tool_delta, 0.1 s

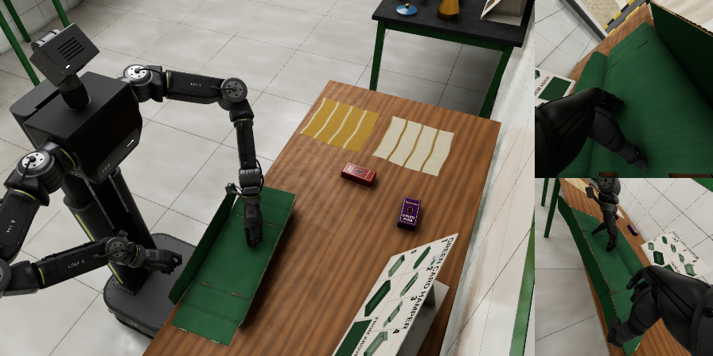R -380 1157 669, 9 100 2, 98 -9 18, 34, tips 13 7 93, 13 72 94, 6 36 62, -8 34 56, -18 33 51. L -142 1260 857, 0 100 0, -2 0 100, 81, tips 12 11 103, 18 -89 104, 3 -89 105, -11 -90 102, -24 -88 86. Base. Camera 2075, -5 75 66, 100 7 0

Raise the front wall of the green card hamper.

R499501501500500500501t500499503i500502504m499500504r500500501l500500500 L500500505498500500500t500500500i500500500m498495499
